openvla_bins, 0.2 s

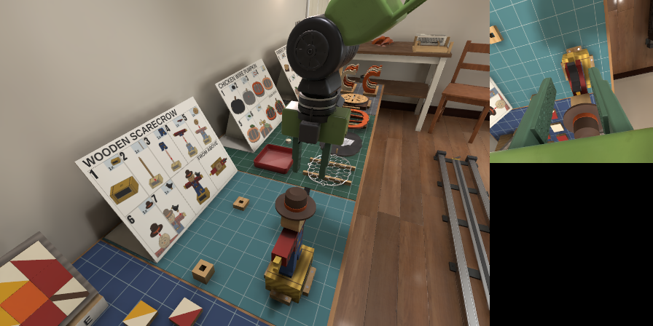R 132 19 535, 5 83 56, 89 22 -40, 43. Camera 555, -5 -83 -56

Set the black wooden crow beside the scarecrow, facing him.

134 104 131 128 128 128 104
